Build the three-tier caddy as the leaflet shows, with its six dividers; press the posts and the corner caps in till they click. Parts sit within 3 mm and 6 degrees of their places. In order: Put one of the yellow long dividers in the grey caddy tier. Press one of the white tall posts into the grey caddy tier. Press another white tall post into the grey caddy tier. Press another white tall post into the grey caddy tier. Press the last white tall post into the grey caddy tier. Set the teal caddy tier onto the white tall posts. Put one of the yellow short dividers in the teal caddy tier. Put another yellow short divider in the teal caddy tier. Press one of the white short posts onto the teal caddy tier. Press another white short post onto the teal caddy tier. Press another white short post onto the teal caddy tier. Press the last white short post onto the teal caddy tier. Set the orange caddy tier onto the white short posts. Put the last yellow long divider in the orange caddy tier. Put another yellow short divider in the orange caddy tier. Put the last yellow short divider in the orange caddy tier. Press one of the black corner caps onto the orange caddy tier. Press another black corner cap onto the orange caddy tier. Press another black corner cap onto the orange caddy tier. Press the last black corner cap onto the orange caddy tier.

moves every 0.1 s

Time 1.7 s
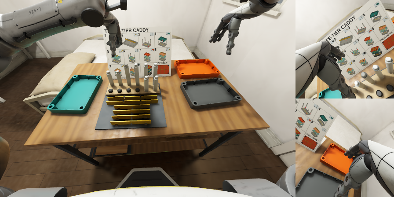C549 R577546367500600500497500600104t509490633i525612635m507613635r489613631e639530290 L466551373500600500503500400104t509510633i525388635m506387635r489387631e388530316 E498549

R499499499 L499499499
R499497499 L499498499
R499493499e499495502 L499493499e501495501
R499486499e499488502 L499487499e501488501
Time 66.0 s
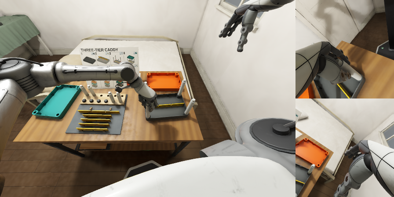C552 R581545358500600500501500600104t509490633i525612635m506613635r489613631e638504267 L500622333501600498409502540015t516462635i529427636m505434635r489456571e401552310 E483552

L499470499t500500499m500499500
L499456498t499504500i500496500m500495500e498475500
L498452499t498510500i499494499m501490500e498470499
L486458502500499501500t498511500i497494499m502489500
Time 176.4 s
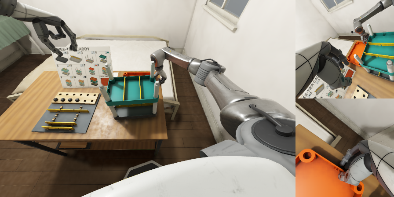C552 R519650413457590500590543501018t516533634i525567635m507568635r489543571e572577346 L422550351501600501443501418034t514475634i526424635m507424635r489457571e365495252 E483552

Rt501505500i500496500m500496500
Rm500496500
Rt501504500i500496500m500495500
Rt500499500i500496500m500495500
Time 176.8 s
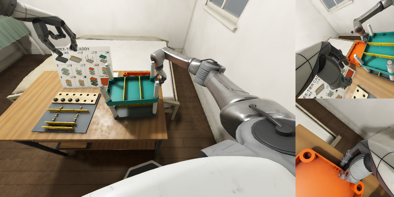C552 R519650413457590500590543501008t516538634i525563635m507562635r489543571e572577346 L422550351501600501443501418034t514475634i526424635m507424635r489457571e365495252 E483552

Ri500496500m500495500
Ri500496500m500495500
Ri500496500m500495500
Ri500496500
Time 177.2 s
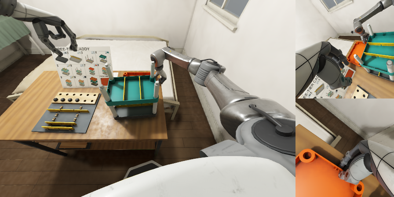C552 R519650413457590500590543501005t516536634i526558635m507557636r489543571e571577346 L422550351501600501443501418034t514475634i526424635m507424635r489457571e365495252 E483552

Rt500506498i499499499m500498498
Rt502518494i498494497m499493495r500501497
Rt503529488i497489494m499488492r500500497
Rt503530487i497487494m498486492r500500497
Rt503528488m498485492r500500497
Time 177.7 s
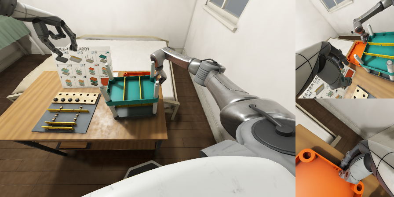C552 R519650413457590500590543501000t517539633i524555634m510557634r489543568e571577347 L422550351501600501443501418034t514475634i526424635m507424635r489457571e365495252 E483552

R501498500500500501500t503529488i498490496r500500497
R501499499t503529487r500500497
Rt503529487i499489495r500501497
R500499499t502528487r500501497
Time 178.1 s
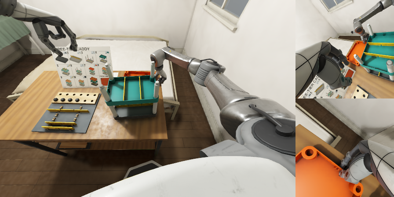C552 R519650413457590500590543501000t517539633i524555634m503555634r489544564e571577347 L422550351501600501443501418034t514475634i526424635m507424635r489457571e365495252 E483552

Rt502528488r500501497
Rt502529487
Rt501529487r500501498
Ri497490496r499498504
